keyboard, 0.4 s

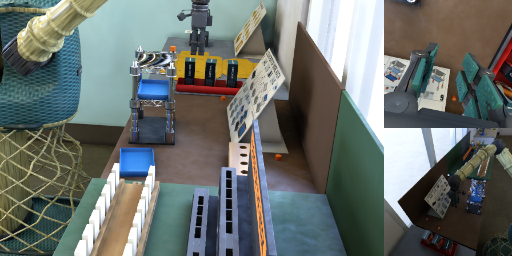R 46 496 2037, 0 100 0, 7 0 100, 40. Base. Camera 753, 2 38 93, 100 -5 0

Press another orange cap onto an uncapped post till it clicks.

> d44 f63 w53 q2
